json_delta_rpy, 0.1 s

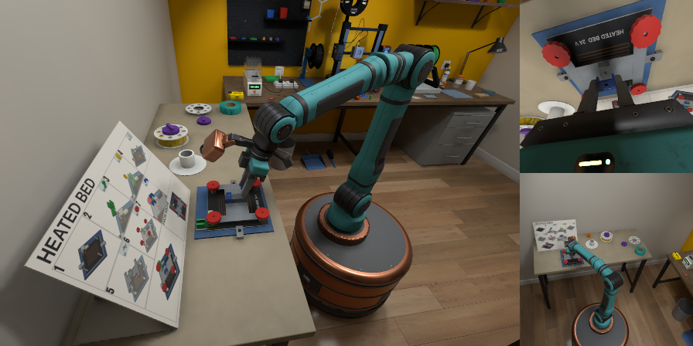R 523 365 84, 31 9 -95, -31 95 -1, 30. Camera 424 907 563, 8 -79 -61, -99 -14 6

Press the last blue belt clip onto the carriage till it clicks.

{"arm": {"grip": 0.18}}
